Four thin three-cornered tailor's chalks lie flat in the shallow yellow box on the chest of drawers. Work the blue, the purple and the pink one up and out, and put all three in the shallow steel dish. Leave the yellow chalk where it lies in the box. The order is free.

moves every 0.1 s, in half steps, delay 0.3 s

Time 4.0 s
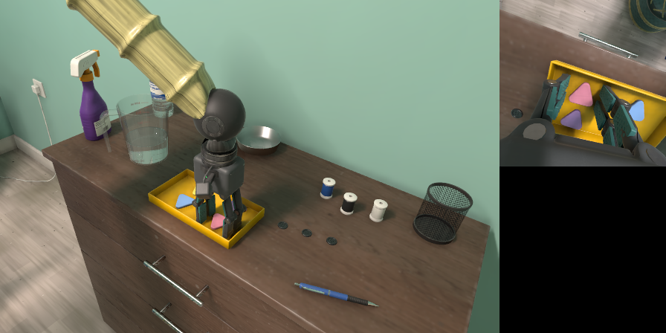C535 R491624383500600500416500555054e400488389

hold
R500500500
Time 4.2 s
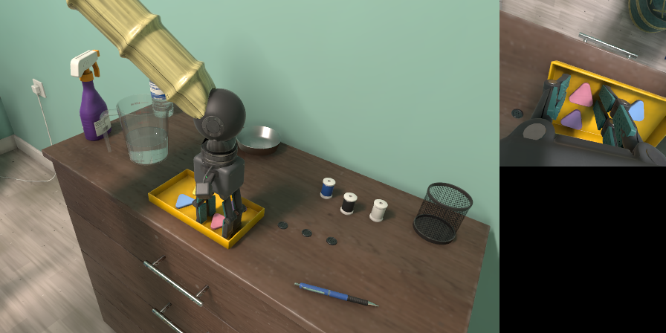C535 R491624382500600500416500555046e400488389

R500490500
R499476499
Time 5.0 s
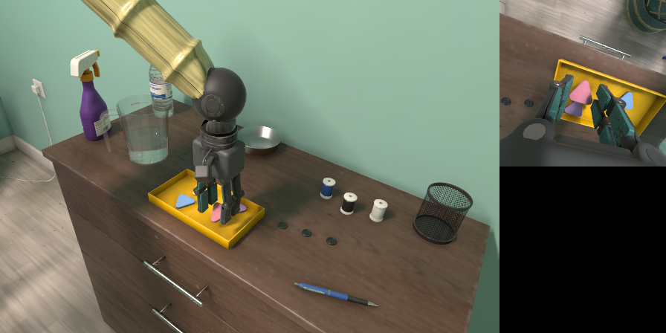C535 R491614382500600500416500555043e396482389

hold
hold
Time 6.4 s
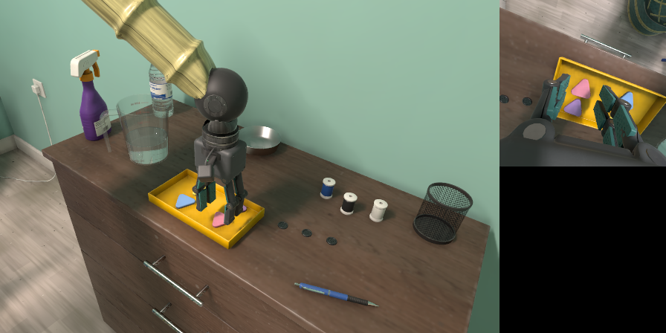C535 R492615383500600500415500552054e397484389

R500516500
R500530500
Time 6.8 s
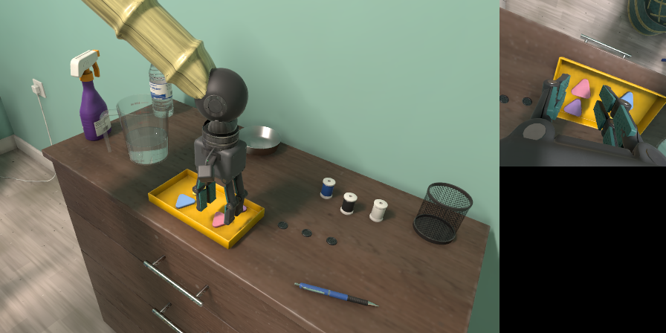C535 R492616383500600500415500552054e398485389

R497522500500502500500
R499512501
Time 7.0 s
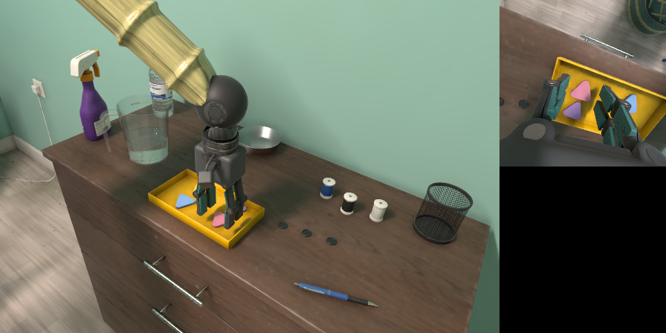C535 R492620383500600500415500553054e398487389

hold
hold
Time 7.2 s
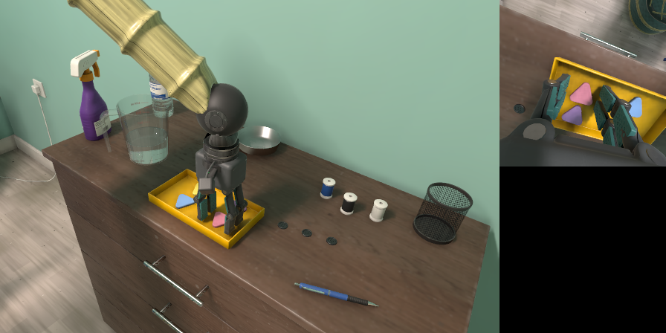C535 R492623383500600500415500553054e399489390

R499502499500500500484
hold
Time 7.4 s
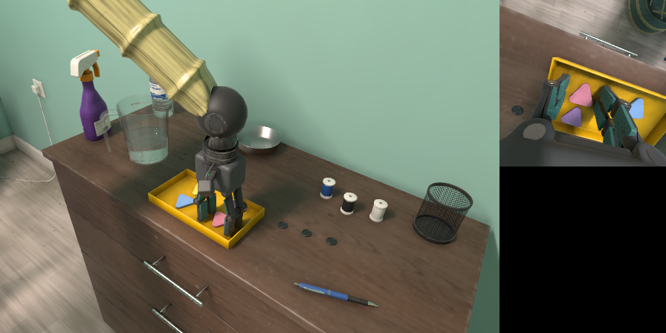C535 R492623383500600500416500554054e399489390

hold
hold
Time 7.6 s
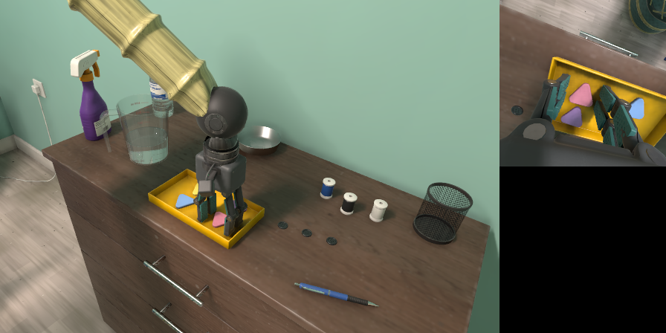C535 R492623383500600500416500554054e399489390

R500500500
R500488500
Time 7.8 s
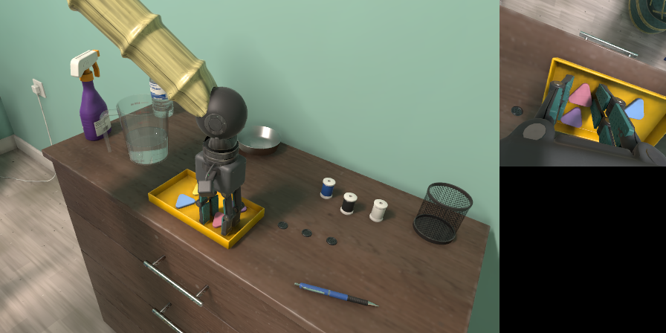C535 R492623383500600500416500554042e399489390

R499476501
R499462501e490470496
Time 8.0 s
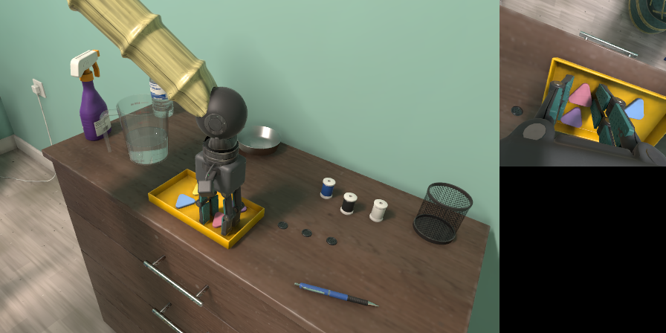C535 R492623383500600500416500554042e399489390

R500456500
R500470500
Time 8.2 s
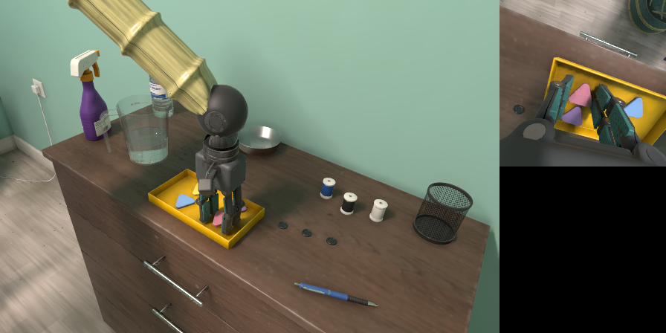C535 R492621383500600500416500554042e398488390

hold
R500502500
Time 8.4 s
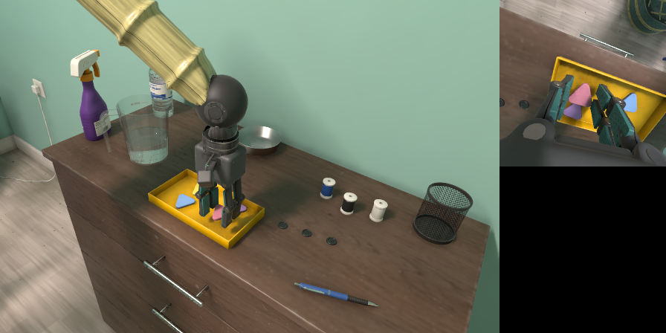C535 R492617384500600500416500554042e398486389

hold
R500498503
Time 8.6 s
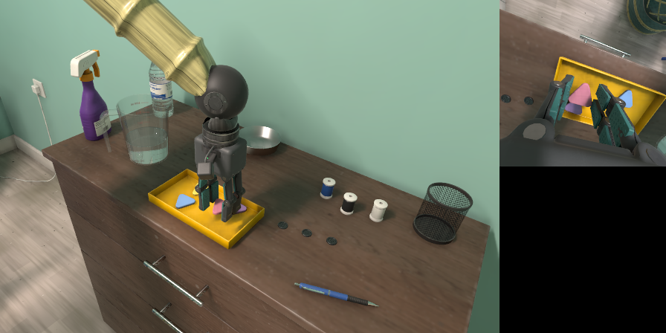C535 R492614383500600500416500554042e397483389

R503490517501500499500
R508480537
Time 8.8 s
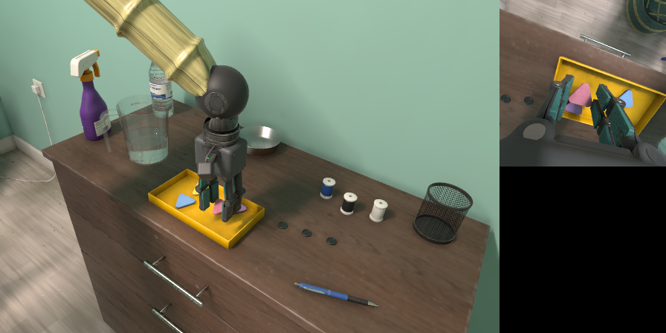C535 R492614383500600500416500554042e397484389

R513478557503500497500
R519482574
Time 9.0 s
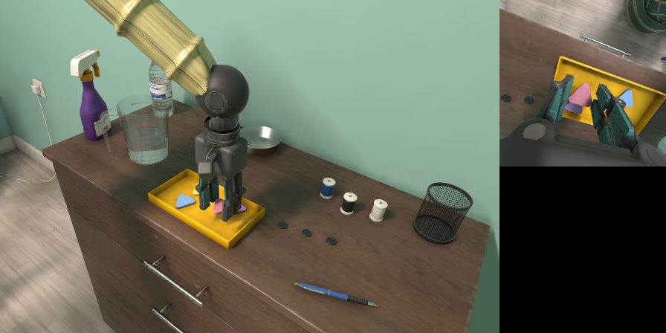C535 R492613385500600500416500554042e396483389

R522490585503502497500e496522510
R524498594504502496500e499524507
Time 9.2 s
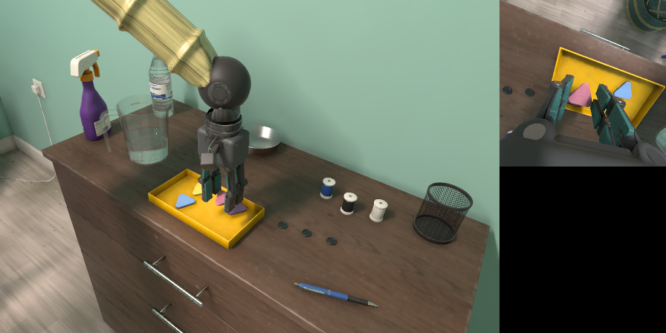C535 R493611389500600501416500554042e396483390

R526502598506500494500
R526502598506500494500
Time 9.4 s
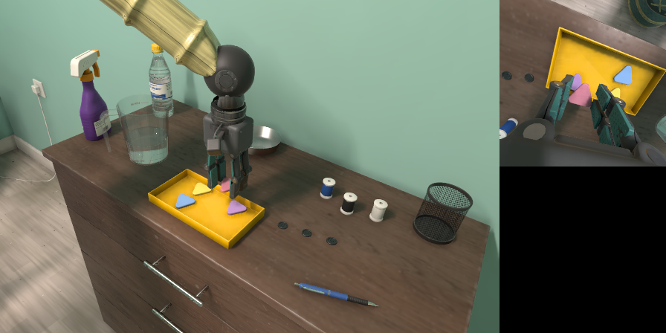C535 R495609398501600501416500554042e394485391

R526502598
R526502598504500496500
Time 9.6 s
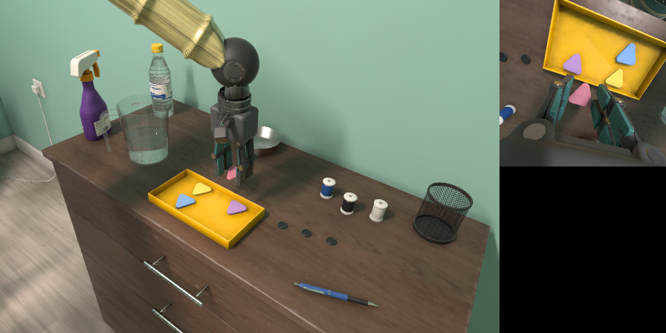C535 R499609411503600503416501554042e395491393

R526502598507500496500e520540497
R527502596507502496500e527544493
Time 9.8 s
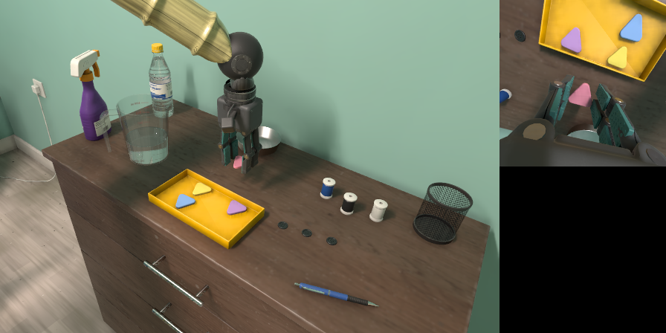C535 R501609421504600504416501555042e395496394

R527500596506502494500e530554493
R526504595506500494500e534560489
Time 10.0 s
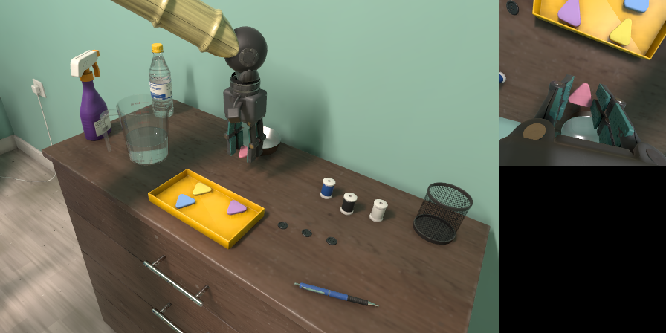C535 R504609432505600505416502554042e398501394

R523506587507500496500
R522508571
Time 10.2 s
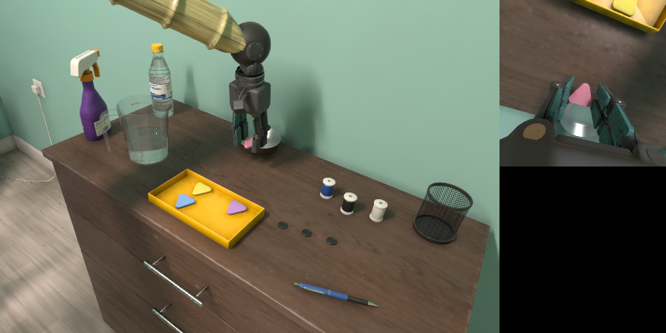C535 R506609440506600506417502555042e399504393

R514516548506500497500
R508524526
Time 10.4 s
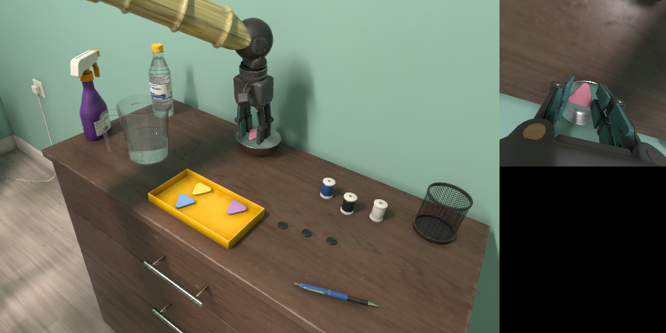C535 R509609450508599507417503555042e403511392

R503516511
hold
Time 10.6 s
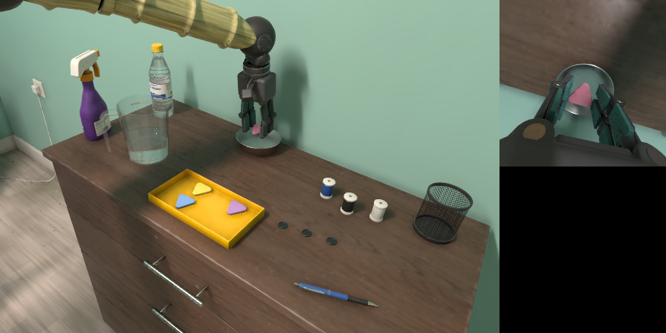C535 R511610457509599508417503555042e408519390

hold
R500500500
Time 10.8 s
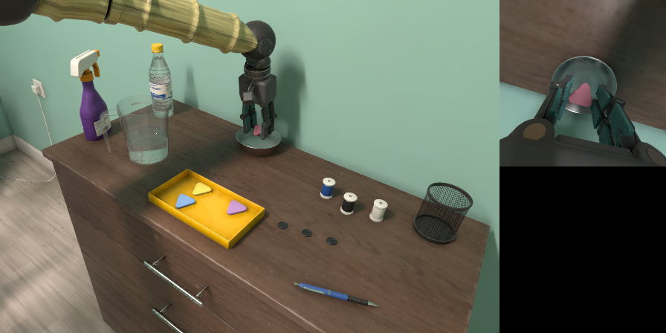C535 R511613459509599510417502555042e410523389

hold
R500504500
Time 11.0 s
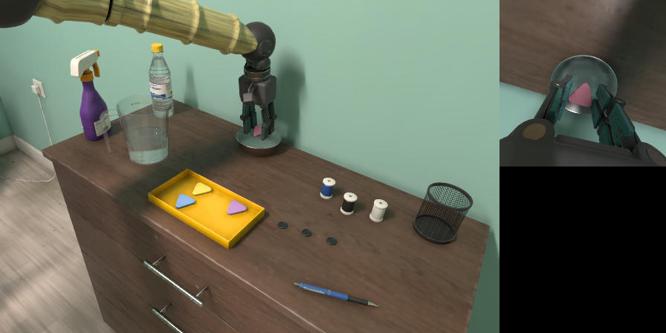C535 R511613460509599510417502555042e410523388

R499514499
R496524499
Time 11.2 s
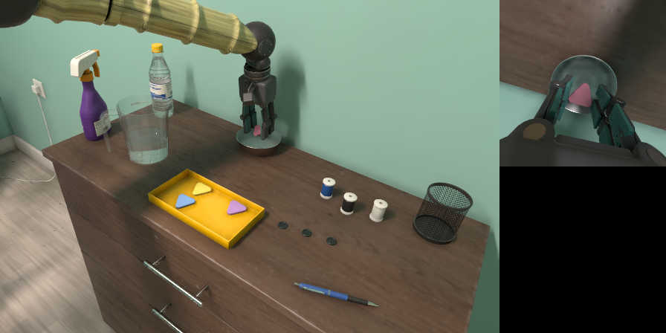C535 R511613460509599510417502555042e410524388

R497532500
R500536503
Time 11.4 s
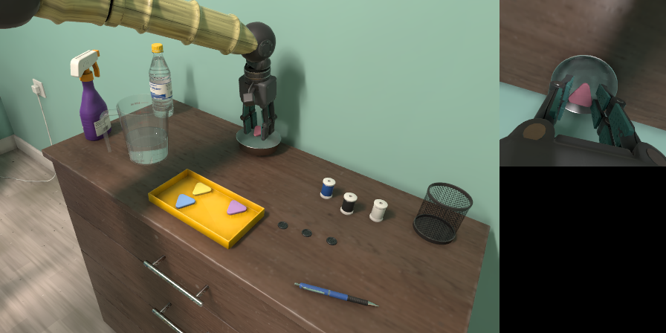C535 R511613460509599510417502555042e411524388

R501532501
R501524501
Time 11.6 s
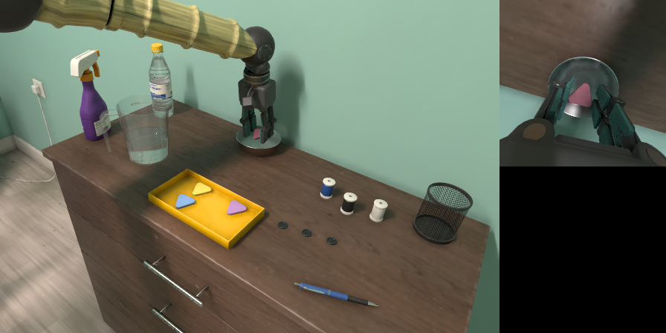C535 R511616460509599510417502555042e411525388

R501516501
R499510501500500500510
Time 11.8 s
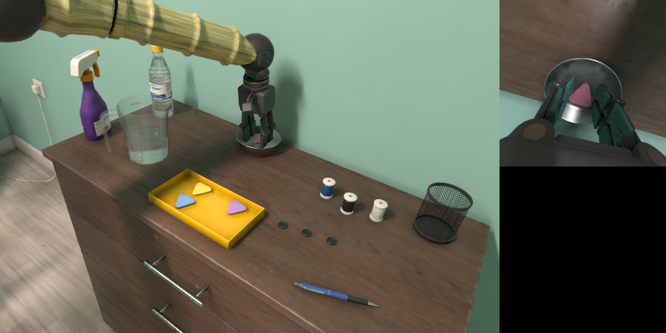C535 R511621460509599510417502555042e412530387

R500504500500500500507
hold
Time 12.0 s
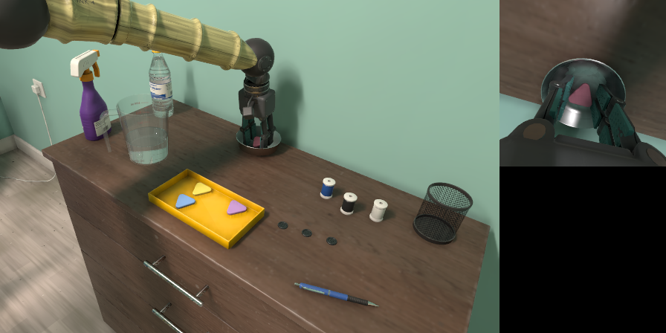C535 R511622460509599510417502555042e412531387

R500502500
hold
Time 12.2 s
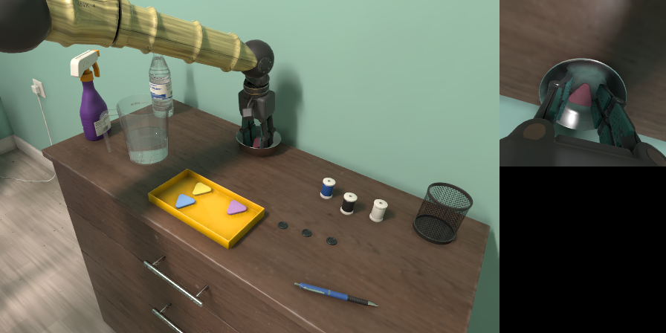C535 R511623460509599510417502555049e413532386

hold
hold
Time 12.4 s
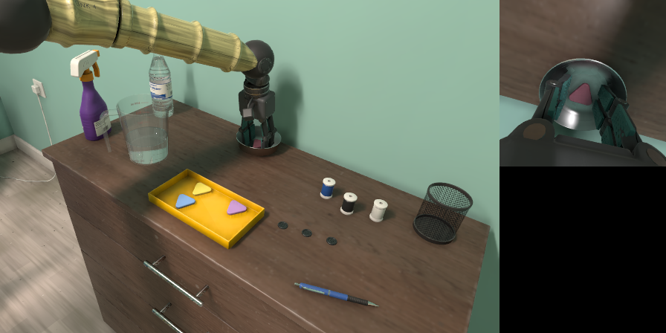C535 R511623460509599510417502555049e413532386

hold
R500504500
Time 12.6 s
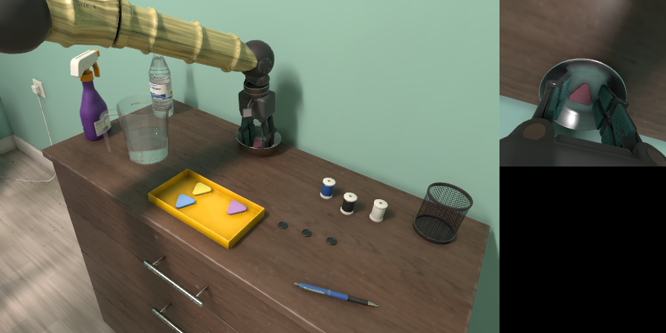C535 R511623460509599510417502555049e413532386

hold
hold
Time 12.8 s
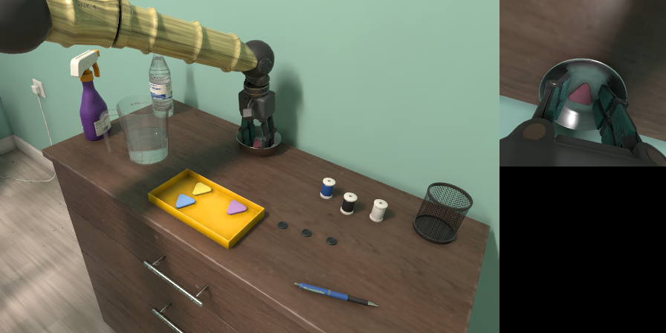C535 R511623460509599510417502555049e413532386

R497486500
R494466497
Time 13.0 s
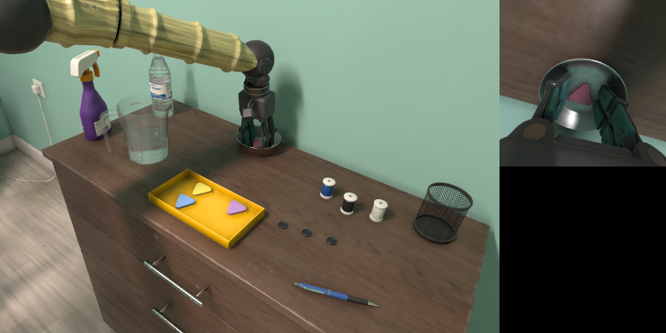C535 R511623460509599510417502555049e413532386

R492444494497500500500
R486436486496500501500
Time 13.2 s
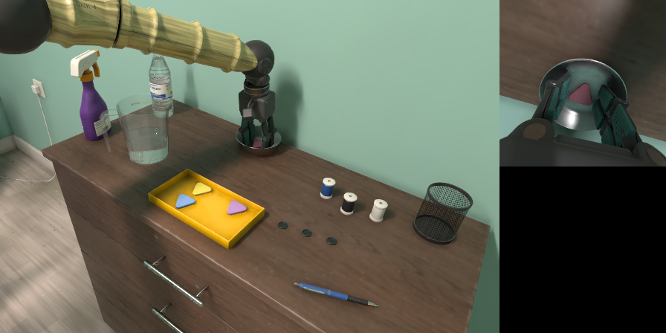C535 R511623460509599510417502555049e413532386

R474448464497498503500e457416525
R460470439496498504505
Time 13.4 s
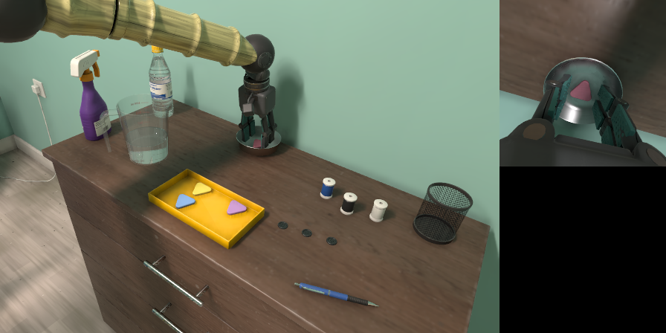C535 R511616459509599510417502555049e410526388

R449488424496498504500
R443500419494498503500
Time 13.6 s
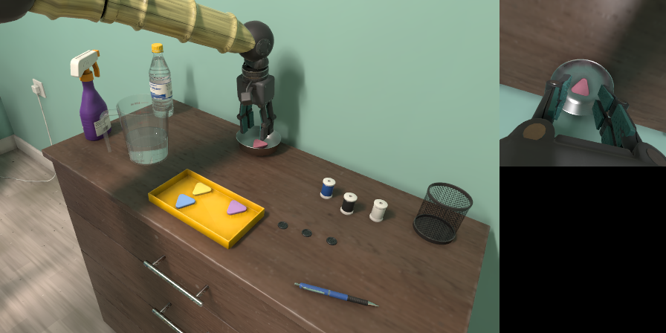C535 R509611458509599509416502555049e408522390

R443506416494498503500
R446506416494498503500e455442511
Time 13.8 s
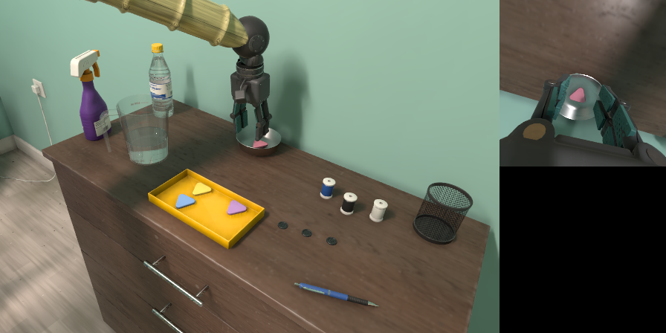C535 R503608448507599508416501554054e398507394

R446506416493498504500
R444508415494498506500
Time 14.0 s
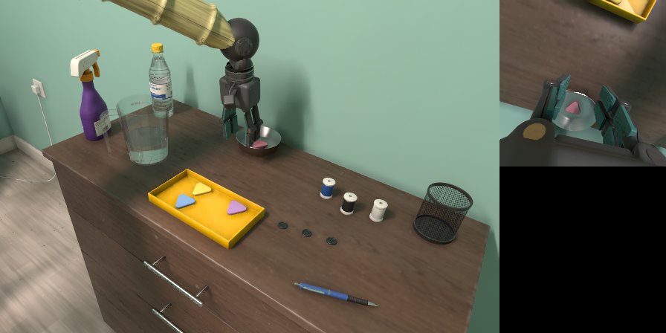C535 R497609439506600507415501553054e392501397

R444508415494498506500e483436488
R446506416e493426479
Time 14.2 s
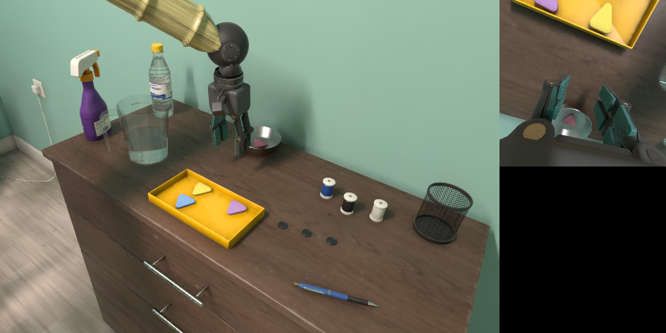C535 R493609432506600506415502553054e389497397

R446506416496498504500e502428473
R444508417494498506500e502438473
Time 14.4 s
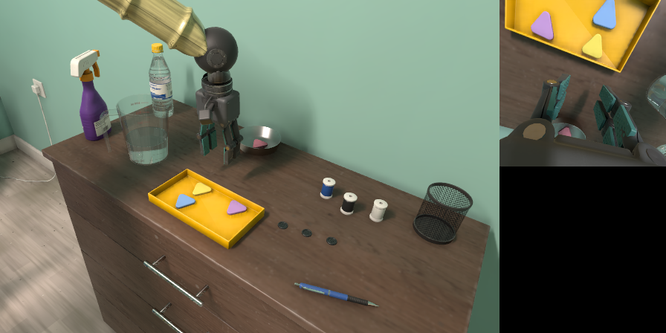C535 R487610423504600505415501552054e385492397

R451508427e497456483
R460514439496500504500e496474490
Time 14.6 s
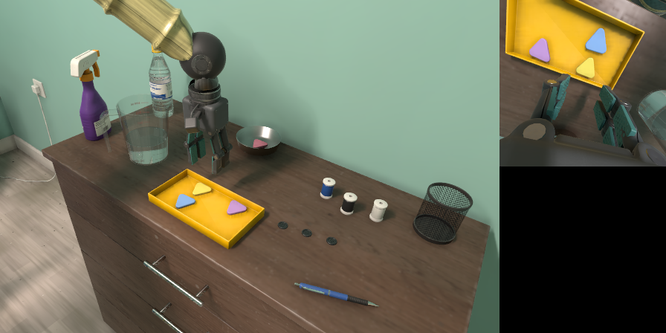C535 R480610411503600503414501552054e385479393

R475522460
R488530479497498503500
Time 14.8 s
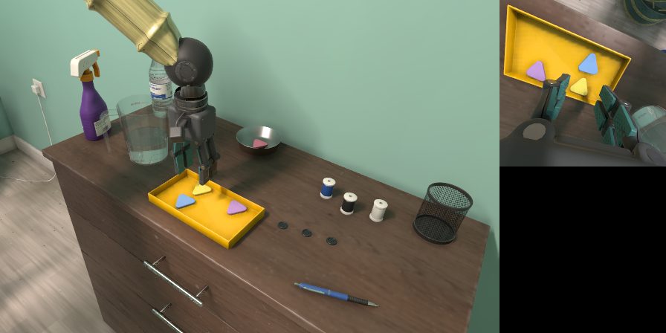C535 R474611403502600502414500551054e384474391

R494524491
hold
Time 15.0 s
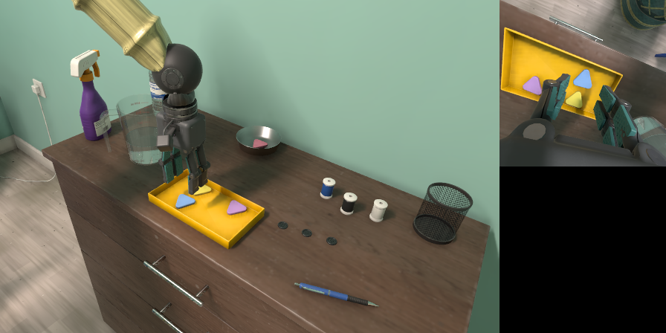C535 R472612399501600501414500551054e384472391

hold
hold
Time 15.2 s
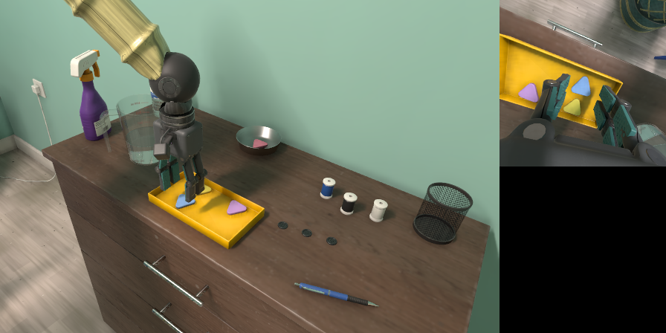C535 R471615397500600501414500551054e385473391

R499516499
R499530496
